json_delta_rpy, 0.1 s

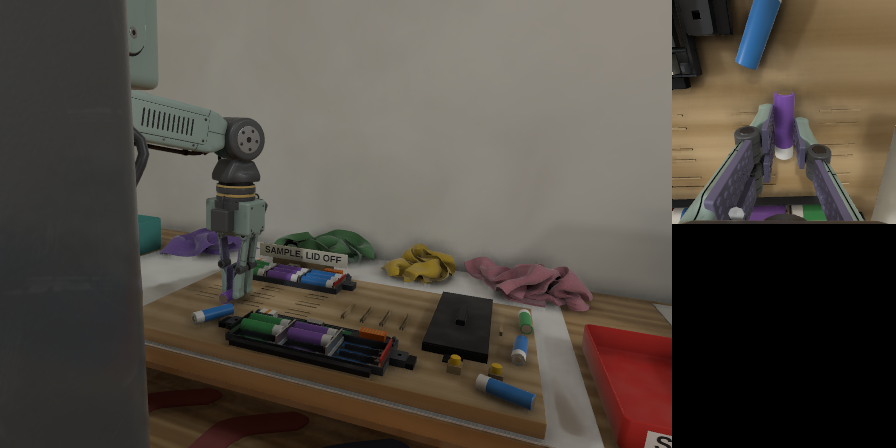R 744 136 50, 0 0 -100, 13 99 0, 17. Base. Camera 66 -214 316, 95 25 -20, 26 -96 5

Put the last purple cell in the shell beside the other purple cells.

{"arm": {"position": {"x": -5.8, "y": -7.0, "z": 8.0}, "rotation": {"roll": 0.1, "pitch": -0.7, "yaw": -4.0}, "grip": 0.08}}
